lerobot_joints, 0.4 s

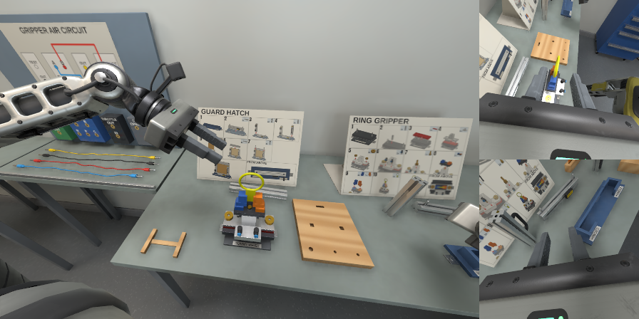R joints 82 71 -98 120 24 -78 -84, 500 -387 159, 68 -45 -58, -55 -84 0, 32. L joints 83 87 -68 128 -49 55 -39, 356 181 306, 23 -79 -57, -96 -27 0, 40. Torso joints 409. Base. Head 22 38. Camera 120 33 495, 73 30 -61, 38 -92 0
{"right_j1.pos": 82.3, "right_j2.pos": 71.1, "right_j3.pos": -98.4, "right_j4.pos": 120.1, "right_j5.pos": 23.7, "right_j6.pos": -77.8, "right_j7.pos": -83.6, "right_grip.pos": 29, "left_j1.pos": 82.8, "left_j2.pos": 86.6, "left_j3.pos": -68.5, "left_j4.pos": 127.8, "left_j5.pos": -49.5, "left_j6.pos": 55.4, "left_j7.pos": -39.3, "left_grip.pos": 37, "t1.pos": 409.0, "forward.pos": 0.0, "left.pos": 0.0, "turn_left.pos": 0.0, "pan.pos": 22.5, "tilt.pos": 37.7}

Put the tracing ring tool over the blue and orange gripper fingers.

{"done": true}
